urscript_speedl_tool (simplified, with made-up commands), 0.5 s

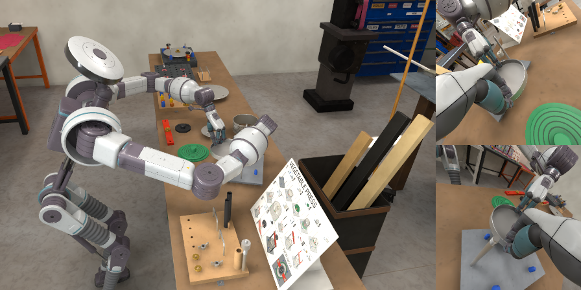R 143 1024 1492, -1 100 1, -70 -1 71, 0, tips 22 50 153, 28 67 154, 6 67 155. L 13 1024 1625, 0 100 0, -70 0 71, 0, tips 21 -49 152, 29 -66 154, 6 -67 154. Base. Camera 1107, 1 54 84, 100 -3 0

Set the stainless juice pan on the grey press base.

right: speedl(in_tool([-0.091, -0.136, 0.028, 0.01, 0.01, -0.23]), a=5)
right: rq_move(255)
right: set_thumb([0.000, 0.000, 0.000])
right: set_index([0.000, 0.000, 0.000])
right: set_middle([0.000, 0.000, 0.000])
left: speedl(in_tool([-0.050, -0.139, 0.029, -0.01, 0.01, -0.22]), a=5)
left: rq_move(254)
left: set_thumb([0.000, 0.000, 0.000])
left: set_index([0.000, 0.000, 0.000])
left: set_middle([0.000, 0.000, 0.000])
set_base([0.000, 0.000, 0.000])
